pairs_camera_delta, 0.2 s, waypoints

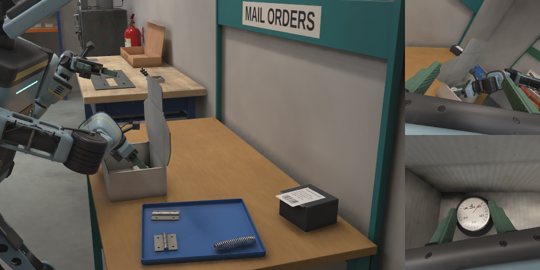R -213 107 1607, 53 66 53, 50 26 -82, 55. L -375 -237 1731, 72 27 -64, -64 -9 -76, 110. Base. Camera 1421, -1 -95 -30

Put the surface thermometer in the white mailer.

R: position x=+0 y=+1 z=+0 rotation rx=-0.1 ry=-0.1 rz=+0.5 grip=+18 | L: position x=+0 y=+0 z=+0
